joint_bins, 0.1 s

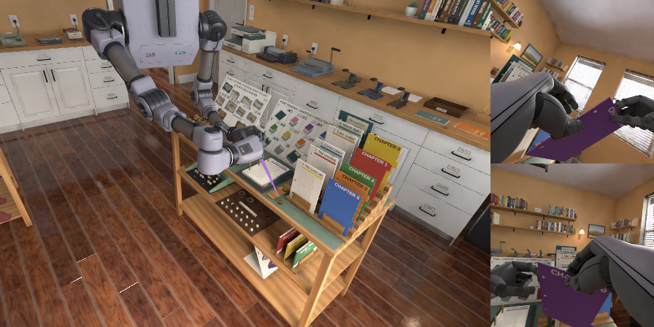R joints 49 -16 47 72 -88 -52, 558 137 350, -42 68 -60, 32 73 60, 0, tips 15 42 124, 21 53 125, 5 52 125, -12 43 56, -28 40 51. L joints -19 -3 98 -144 -31 -157, 477 195 312, 97 -22 -9, -24 -83 -50, 21, tips 15 -29 124, 22 -65 125, 5 -65 125, -11 -40 66, -27 -38 60. Torso joints 628. Base. Camera 1238 -385 867, -67 48 -56, 53 84 8

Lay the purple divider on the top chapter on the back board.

128 128 128 128 128 128 0 128 128 128 128 128 128 128 128 128 128 128 128 128 128 128 132 126 125 127 128 127 55 128 128 128 128 128 128 128 128 128 128 128 128 128 128 128 128 128 128 128
